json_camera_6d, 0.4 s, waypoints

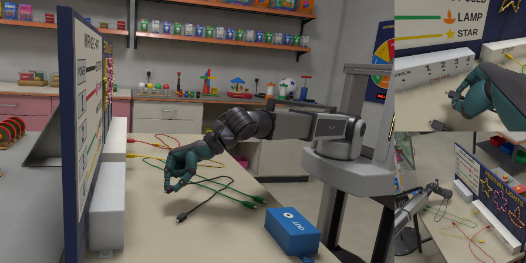R -63 133 731, -34 89 -31, -87 -17 46, 0, tips 16 34 121, 16 60 121, 7 33 74, -8 29 68, -17 31 60. Base. Camera 363, 7 -97 -23
{"arm": {"position": [-0.063, 0.133, 0.731], "rotation": [-0.356, -0.427, -0.831, -0.869, -0.175, 0.462], "gripper": 0.000, "thumb": [0.016, 0.034, 0.121], "index": [0.016, 0.060, 0.121], "middle": [0.007, 0.033, 0.074], "ring": [-0.008, 0.029, 0.068], "little": [-0.017, 0.031, 0.060]}, "base": [0.000, 0.000, 0.000]}

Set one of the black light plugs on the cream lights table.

{"arm": {"position": [-0.039, 0.047, 0.777], "rotation": [-0.483, -0.457, -0.747, -0.761, -0.203, 0.617], "gripper": 0.000, "thumb": [0.017, 0.041, 0.119], "index": [0.017, 0.052, 0.120], "middle": [0.007, 0.033, 0.072], "ring": [-0.008, 0.029, 0.064], "little": [-0.017, 0.031, 0.059]}, "base": [0.000, 0.000, 0.000]}
